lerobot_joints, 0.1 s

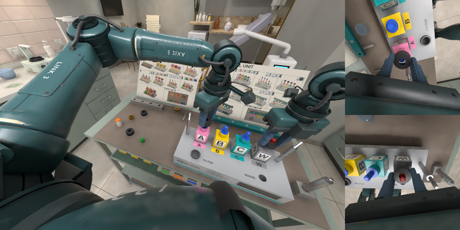R joints 102 49 -95 113 -81 91 -131, 416 -191 165, 0 0 -100, 25 -97 0, 37. L joints 109 19 -99 99 -73 85 137, 416 20 186, 0 0 -100, -86 51 0, 37. Torso joints 405. Base. Camera 107 30 478, 68 26 -68, 36 -93 0
{"right_j1.pos": 101.9, "right_j2.pos": 49.1, "right_j3.pos": -94.6, "right_j4.pos": 112.7, "right_j5.pos": -81.1, "right_j6.pos": 91.0, "right_j7.pos": -131.2, "right_grip.pos": 34, "left_j1.pos": 109.0, "left_j2.pos": 18.5, "left_j3.pos": -98.8, "left_j4.pos": 98.7, "left_j5.pos": -72.8, "left_j6.pos": 84.9, "left_j7.pos": 137.4, "left_grip.pos": 34, "t1.pos": 405.2, "forward.pos": 0.0, "left.pos": 0.0, "turn_left.pos": 0.0}

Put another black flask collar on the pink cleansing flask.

{"right_j1.pos": 101.9, "right_j2.pos": 49.1, "right_j3.pos": -94.6, "right_j4.pos": 112.7, "right_j5.pos": -81.1, "right_j6.pos": 91.0, "right_j7.pos": -131.2, "right_grip.pos": 27, "left_j1.pos": 108.5, "left_j2.pos": 18.5, "left_j3.pos": -99.1, "left_j4.pos": 98.5, "left_j5.pos": -73.3, "left_j6.pos": 84.6, "left_j7.pos": 137.1, "left_grip.pos": 26, "t1.pos": 405.2, "forward.pos": 0.0, "left.pos": -0.1, "turn_left.pos": 0.0}
